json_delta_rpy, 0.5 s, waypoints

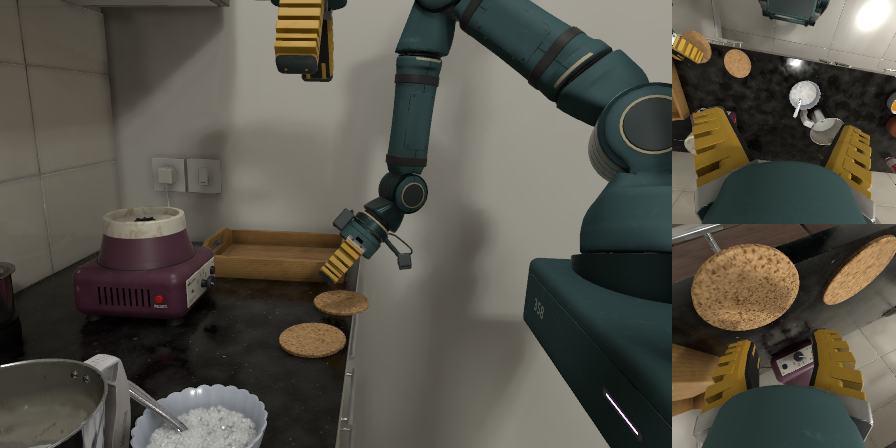R 472 -310 58, 63 30 -72, -8 94 32, 55. L 465 1 369, 0 0 -100, 0 100 0, 87. Camera 396 463 343, 8 -97 -24, -100 -9 2

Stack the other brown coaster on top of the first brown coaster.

{"right": {"position": {"x": -58.7, "y": -11.1, "z": 7.0}, "rotation": {"roll": 23.1, "pitch": -4.7, "yaw": -14.0}, "grip": 0.62}, "left": {"position": {"x": -0.1, "y": -0.2, "z": 0.0}}}
